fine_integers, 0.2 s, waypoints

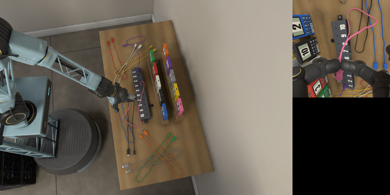R 655 62 222, 40 3 -92, -91 8 -40, 0, tips 0 -13 158, 30 96 176, 0 7 160, -30 96 176. Base. Camera 737 -374 1420, 2 35 -94, 100 -6 0
65460,6162,22171,-19025,20467,-3649,0,0,-1334,15759,3035,9646,17556,0,664,16004,-3034,9632,17573,0,0,0

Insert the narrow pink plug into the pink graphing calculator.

67717,3713,24928,-18026,20029,-5488,0,0,-830,15450,3034,9446,17656,0,-214,15488,-3034,9548,17628,-14,0,-3
